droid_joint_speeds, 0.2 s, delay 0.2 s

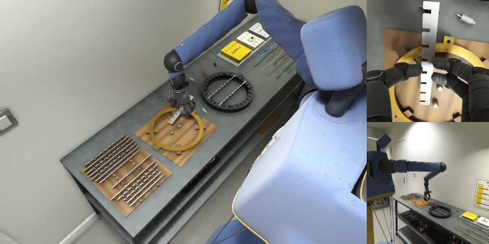R joints 94 33 -118 108 -71 -8 -22, 701 -200 60, 3 -13 -99, -99 -10 -2, 16, tips 0 -21 159, 15 17 161, -15 17 161. Torso joints 780. Camera 45 555 1233, 40 -47 -79, -76 -65 0

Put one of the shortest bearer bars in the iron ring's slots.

[0.08, 0.28, -0.03, 0.12, 0.00, 0.05, 0.54, 0.99, 0.000, 0.000, 0.000, 0.000, 0.000, 0.000, 0.000, 0.000, 0.000, -0.008]
